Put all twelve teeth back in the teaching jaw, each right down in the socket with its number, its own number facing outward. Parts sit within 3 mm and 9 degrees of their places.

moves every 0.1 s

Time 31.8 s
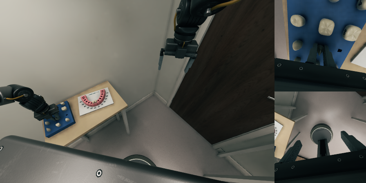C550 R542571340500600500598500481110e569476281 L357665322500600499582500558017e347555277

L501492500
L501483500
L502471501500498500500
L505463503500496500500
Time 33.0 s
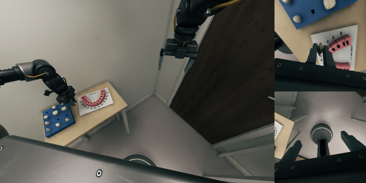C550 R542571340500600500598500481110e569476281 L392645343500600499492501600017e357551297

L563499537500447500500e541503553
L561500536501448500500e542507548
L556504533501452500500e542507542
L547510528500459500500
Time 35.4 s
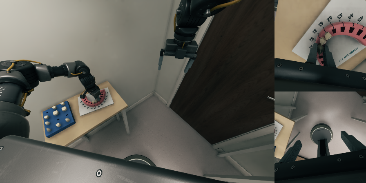C550 R542571340500600500598500481110e569476281 L421659360500600500420500560017e383562323

L500506500
L500506499
L500506499
L500506500
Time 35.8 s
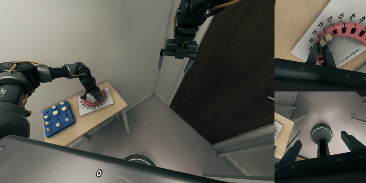C550 R542571340500600500598500481110e569476281 L421661360500600500420500560018e383563323

L500505500
hold
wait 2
L500501500500500500510
hold
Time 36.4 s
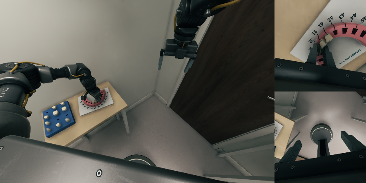C550 R542571340500600500598500481110e569476281 L421662360500600500420500560017e383564323

hold
hold
L501496500
L501490500
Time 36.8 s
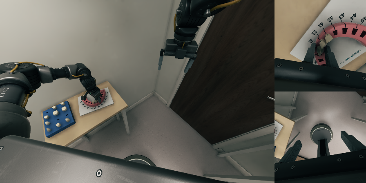C550 R542571340500600500598500481110e569476281 L421662360500600500420500560027e383564323

L500481499
L497475498500502500500
L491474492500507500507
L482479484500515500500
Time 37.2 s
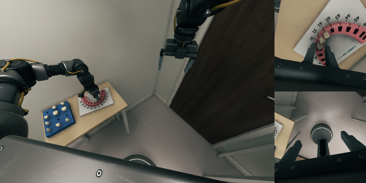C550 R542571340500600500598500481110e569476281 L420654359500600500422500562027e380560321

L470488473500524500500
L458495464499533500500
L450499457499539500500
L447500455500542500500
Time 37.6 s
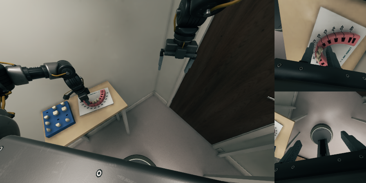C550 R542571340500600500598500481110e569476281 L406651347500600500451500587034e367556310

L446500453500543500500
L447500453500543500500
L447500453500543500500
L447500454500543500500
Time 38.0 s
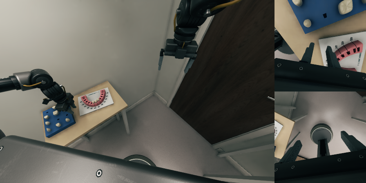C550 R542571340500600500598500481110e569476281 L386651330500600500505500600034e352555288

L447500454500543500500
L447501454499543500500
L448503455500542500500e486497441
L452506458500540500500e491498447
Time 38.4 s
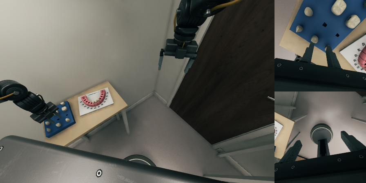C550 R542571340500600500598500481110e569476281 L368651315500600499551500586034e343552266

L461508465500533501500e495502458
L473508476500523501500e497499474
L484506487500514500500
L493503495
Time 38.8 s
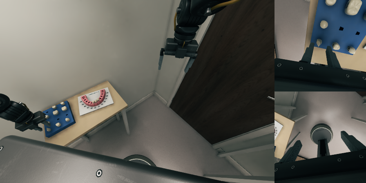C550 R542570340500600500598500481110e569476281 L353654303500600500581500559034e342552254

hold
hold
hold
L501508499
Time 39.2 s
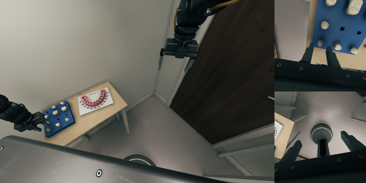C550 R542570340500600500598500481110e569476281 L353654303500600500582500558034e341552253

L501516499
L500523500
L500523500
L500518500
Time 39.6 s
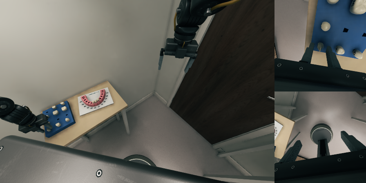C550 R542570340500600500598500481110e569476281 L353661303500600499582500558034e342552257

L501511500500500500480
L501505500
hold
hold
